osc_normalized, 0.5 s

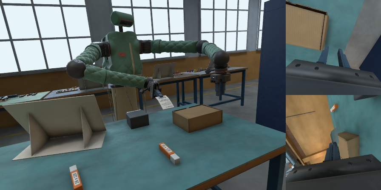R 731 35 966, 95 -2 -31, -31 0 -95, 0. L 907 349 962, 0 0 -100, 0 100 0, 30. Base. Camera 1581 -402 1203, -91 34 -22, 37 93 -10

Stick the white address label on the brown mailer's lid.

[0.368, 0.431, -0.037, 0.009, 0.007, 0.012, 1.00, 0.000, 0.000, 0.000, 0.000, 0.000, 0.000, 0.45, 0.000, 0.000, 0.000]
